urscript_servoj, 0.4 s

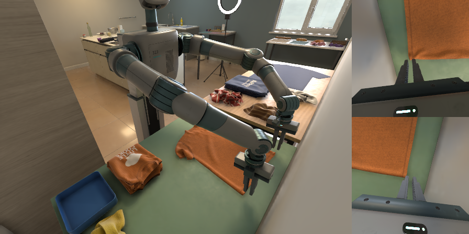R joints 89 13 -125 57 -75 55 132, 778 -146 51, 11 0 -99, 99 0 11, 13. L joints 82 21 -106 59 89 -65 -49, 776 194 51, 11 1 -99, -99 -1 -11, 14. Torso joints 738. Base. Camera 841 -615 699, -59 57 -57, 71 70 -4
servoj([1.5561, 0.2315, -2.1805, 1.0034, -1.3096, 0.9662, 2.2969]) # right
rq_move(228) # right
servoj([1.4321, 0.3679, -1.8571, 1.0333, 1.5496, -1.1349, -0.8606]) # left
rq_move(228) # left
set_torso([0.738])
set_base([0.000, 0.000, 0.0000])

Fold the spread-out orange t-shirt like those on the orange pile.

servoj([1.5833, 0.2499, -2.1868, 1.0588, -1.3162, 0.9669, 2.3272]) # right
rq_move(190) # right
servoj([1.4508, 0.3883, -1.8583, 1.0833, 1.5458, -1.1481, -0.8158]) # left
rq_move(192) # left
